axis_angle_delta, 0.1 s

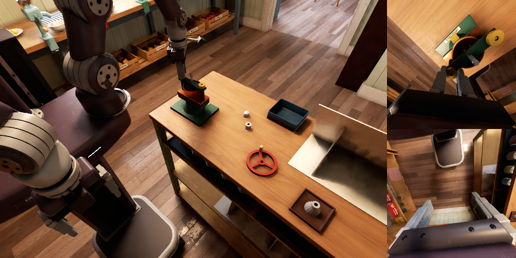R 286 -9 265, 0 0 -100, 0 100 0, 94. L 1 548 179, 0 0 -100, 59 -81 0, 27. Base. Camera 579 22 693, -48 46 -75, 75 66 -7

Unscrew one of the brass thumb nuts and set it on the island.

right position: 0.0 0.0 0.0; rotation: 0.96 -0.28 0.07 0.1
left position: -0.1 0.0 0.3; rotation: 0.02 0.00 1.00 29.2; gripper: 0.0
base: 0.0 0.0 0.0
